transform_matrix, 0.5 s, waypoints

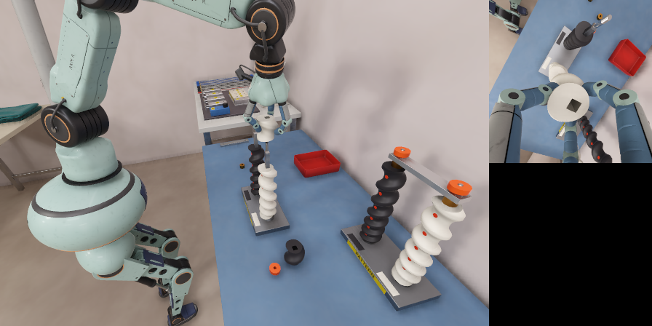R 404 -341 371, 15 25 -96, 95 -29 8, 38, tips 0 -25 146, 22 13 146, -26 15 146. Base. Camera 78 -774 619, 41 72 -56, 84 -53 -7
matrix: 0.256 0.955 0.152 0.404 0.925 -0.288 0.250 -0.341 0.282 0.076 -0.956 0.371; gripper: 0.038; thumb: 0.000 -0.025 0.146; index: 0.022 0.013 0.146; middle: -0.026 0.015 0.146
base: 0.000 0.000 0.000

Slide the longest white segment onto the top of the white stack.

matrix: 0.256 0.955 0.150 0.404 0.925 -0.287 0.249 -0.340 0.281 0.075 -0.957 0.324; gripper: 0.023; thumb: 0.000 -0.019 0.143; index: 0.007 0.009 0.140; middle: -0.011 0.009 0.141
